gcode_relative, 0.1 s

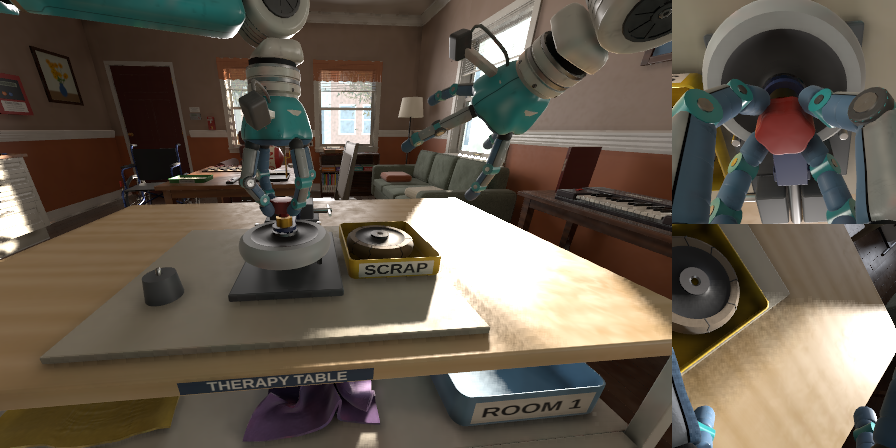R 547 -235 209, 76 23 -60, 29 -96 0, 126, tips 0 -82 118, 82 0 118, 0 82 118, -81 0 118. L 500 17 141, -2 0 -100, -62 79 1, 29, tips 0 21 124, 20 0 123, 0 -21 123, -22 0 123. Camera 169 -12 233, 93 -12 -35, -13 -99 0

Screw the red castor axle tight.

T2 G91 G1 X0.2 Y0.4 Z-0.2 A0.3 B-0.1 C11.6 S32.2
T2 M100 (thumb) 0.0 1.6 0.2
T2 M100 (index) 1.5 0.0 0.3
T2 M100 (middle) 0.0 -1.5 0.3
T2 M100 (ring) -1.5 0.0 0.3
